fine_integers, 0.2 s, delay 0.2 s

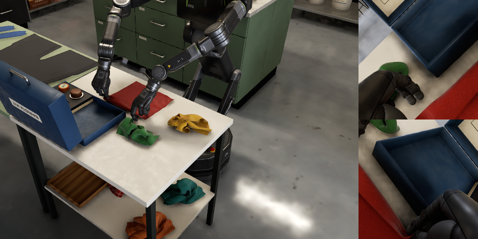R 641 -142 33, -13 -4 -99, 93 34 -14, 0, tips 14 48 123, 24 51 126, 5 37 120, -10 44 55, -22 42 51. L 640 84 20, 0 0 -100, -98 17 0, 53, tips 15 -13 124, 24 -81 125, 6 -81 125, -10 -40 66, -21 -40 59. Base. Camera 1643 998 1044, -65 -45 -61, -59 81 3
64106,-14178,3318,-17478,-25040,1688,0,1403,4828,12282,2382,5095,12594,510,3703,11963,-1034,4358,5531,-2183,4219,5062,63954,8382,2024,-20190,24036,-57,5268,1482,-1311,12411,2385,-8078,12549,645,-8080,12517,-1001,-4010,6649,-2104,-3959,5915,0,0,0

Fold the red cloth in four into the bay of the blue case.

64112,-14162,3323,-17476,-25042,1684,0,1748,6323,11553,1998,3787,12093,502,3863,12063,-1047,4375,5492,-2130,4214,5095,63954,8307,1640,-20184,24044,-60,5333,1490,-1338,12417,2382,-8099,12550,639,-8039,12510,-1005,-4015,6666,-2147,-3966,5870,5,0,-3
